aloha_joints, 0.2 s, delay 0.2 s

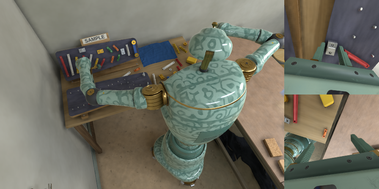R joints 97 73 -86 127 127 -111 57, 389 -310 175, 1 1 -100, 56 -83 0, 110. L joints 71 66 -65 68 113 -102 -59, 499 548 78, 0 -1 -100, -100 0 0, 40. Torso joints 297. Base. Camera -364 397 1120, 53 -12 -84, -30 -95 -5
[1.241, 1.160, -1.142, 1.184, 1.966, -1.786, -1.023, 0.36, 1.696, 1.266, -1.509, 2.225, 2.210, -1.941, 0.992, 1.00, 0.297, 0.000, 0.000, 0.000]

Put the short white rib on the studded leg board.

[1.303, 1.125, -1.170, 1.352, 1.994, -1.873, -0.670, 0.28, 1.696, 1.266, -1.509, 2.225, 2.210, -1.941, 0.992, 1.00, 0.297, 0.000, 0.000, 0.000]
